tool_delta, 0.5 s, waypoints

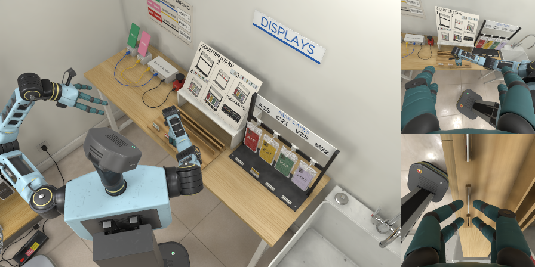R -96 1505 955, 19 96 -19, 71 0 71, 15, tips 19 -15 131, 19 16 131, -19 15 131, -19 -16 131. L -374 921 771, 66 67 34, 62 -23 -75, 112, tips 19 66 131, 19 -66 131, -19 -66 131, -19 66 131. Base. Camera 1587, 1 83 56, 100 -1 0

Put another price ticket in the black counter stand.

R509500531500500500499i500500500m500501500r500499500 L500500500 B500500500
